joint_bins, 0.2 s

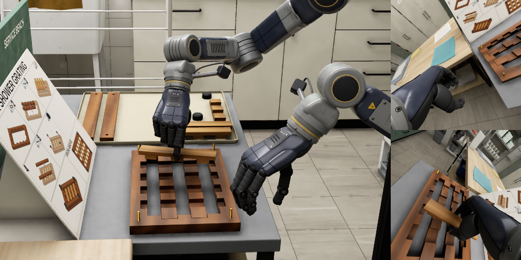R joints 37 50 -72 89 66 -69 -29, 493 -47 953, 1 0 -100, 37 93 1, 16, tips 15 26 124, 15 68 125, 6 45 63, -10 43 56, -22 41 51. L joints -93 -46 105 123 43 -87 17, 418 308 1025, 0 0 -100, -100 0 0, 41, tips 15 -19 124, 21 -75 125, 4 -75 125, -12 -75 122, -27 -78 109. Torso joints 657. Base. Camera 733 1140 1545, -21 -89 -41, -98 22 2

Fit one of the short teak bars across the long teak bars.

97 137 133 104 141 133 112 2 128 128 128 128 128 128 128 128 128 128 128 128 128 128 128 128 128 128 128 128 128 128 109 128 128 128 128 128 128 128 128 128 128 128 128 128 128 128 128 128 128 128
